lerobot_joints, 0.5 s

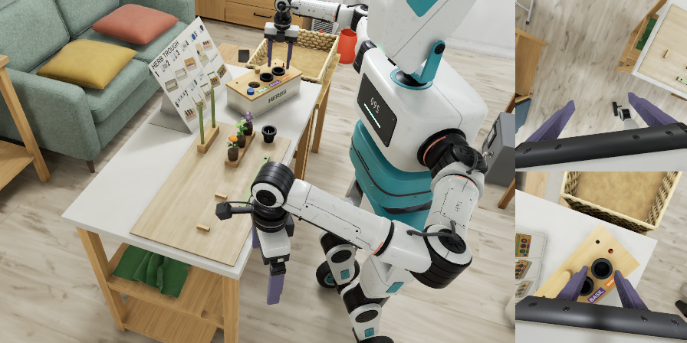R joints 102 113 -99 82 -95 91 -100, 196 -705 939, 1 0 -100, -93 37 -1, 64. L joints 105 52 -89 84 -82 104 -146, 504 327 1088, 0 0 -100, 0 -100 0, 128. Torso joints 394. Base. Camera 660 810 1874, -18 -69 -70, -98 22 4
{"right_j1.pos": 101.7, "right_j2.pos": 113.4, "right_j3.pos": -98.9, "right_j4.pos": 82.0, "right_j5.pos": -94.6, "right_j6.pos": 90.9, "right_j7.pos": -99.6, "right_grip.pos": 50, "left_j1.pos": 105.2, "left_j2.pos": 51.5, "left_j3.pos": -89.1, "left_j4.pos": 84.1, "left_j5.pos": -81.8, "left_j6.pos": 103.6, "left_j7.pos": -146.3, "left_grip.pos": 100, "t1.pos": 393.6, "forward.pos": 0.0, "left.pos": 0.0, "turn_left.pos": 0.0}

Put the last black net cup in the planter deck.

{"right_j1.pos": 102.4, "right_j2.pos": 116.7, "right_j3.pos": -98.0, "right_j4.pos": 103.1, "right_j5.pos": -94.5, "right_j6.pos": 94.2, "right_j7.pos": -95.6, "right_grip.pos": 58, "left_j1.pos": 105.0, "left_j2.pos": 51.6, "left_j3.pos": -89.2, "left_j4.pos": 84.2, "left_j5.pos": -81.8, "left_j6.pos": 103.4, "left_j7.pos": -146.3, "left_grip.pos": 100, "t1.pos": 395.6, "forward.pos": 0.0, "left.pos": 0.0, "turn_left.pos": 0.0}
